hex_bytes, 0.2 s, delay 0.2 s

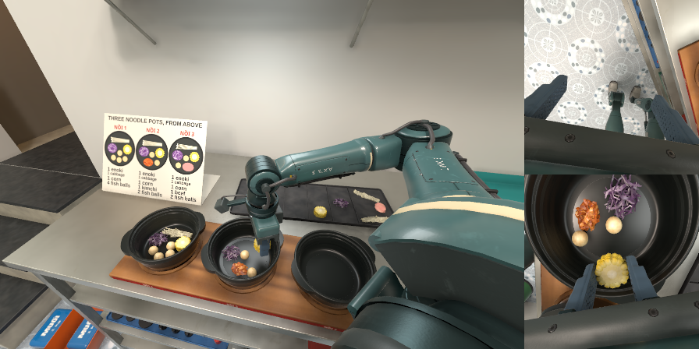R -1 436 326, -1 100 1, -26 -2 97, 39. L -499 283 128, 0 100 0, 79 0 62, 110. Base. Head -38 35. Camera 525, 0 57 82, 100 0 0

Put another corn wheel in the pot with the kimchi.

8057F98CA800800800AE0800800800800800800000800800800800800
